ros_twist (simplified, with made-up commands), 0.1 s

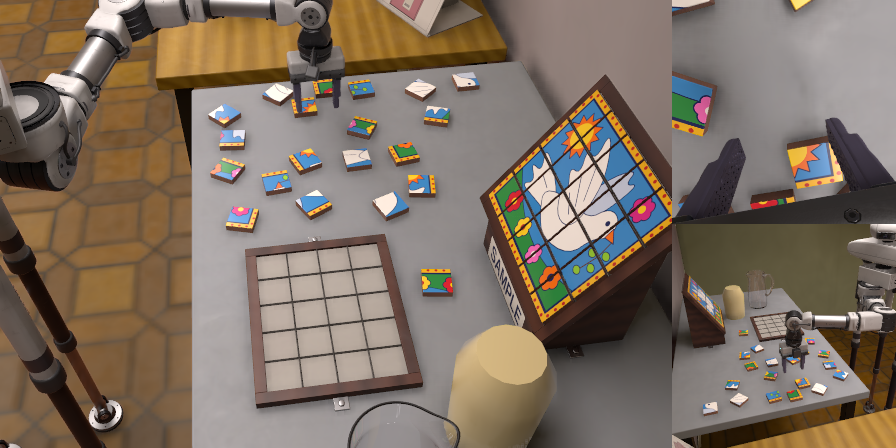R 794 87 56, 0 -1 -100, -96 27 -1, 68. Base. Camera 302 -1007 960, 30 61 -73, 90 -44 -1

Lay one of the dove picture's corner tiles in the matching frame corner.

twist: {linear: {x: 0.000, y: 0.000, z: 0.000}, angular: {x: 0.00, y: 0.00, z: 0.00}}
gripper: {position: 0.068}
cmd_vel: {linear: {x: 0.000, y: 0.000}, angular: {z: 0.00}}
